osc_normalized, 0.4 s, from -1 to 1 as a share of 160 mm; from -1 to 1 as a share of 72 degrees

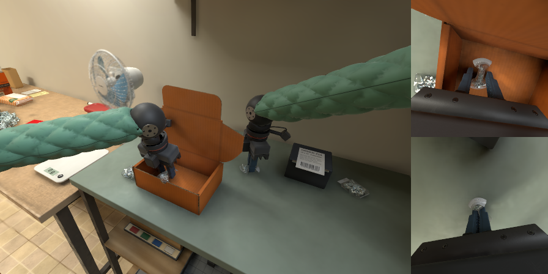R 849 2 14, 0 0 -100, -81 -59 0, 3. L 681 225 23, 24 -1 -97, 1 -100 1, 30. Base. Camera 307 -101 452, 76 39 -52, 47 -88 3

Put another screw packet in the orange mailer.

[0.000, 0.000, 0.000, 0.000, 0.000, 0.000, 1.00, -0.006, 0.031, 0.338, 0.005, 0.003, 0.000, 0.24, 0.000, 0.000, 0.000]
